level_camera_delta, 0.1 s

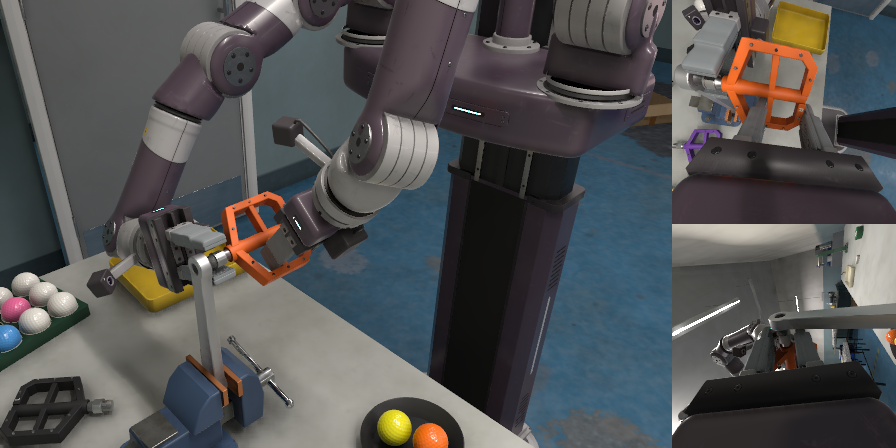R -129 362 540, 66 -30 -69, 22 95 -21, 30. L -48 373 581, -45 76 46, 72 0 70, 45. Base. Camera 614, 1 51 86, 100 -1 0

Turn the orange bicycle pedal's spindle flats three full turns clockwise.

R501498500519500520500 L500500501500499500490 B500500500
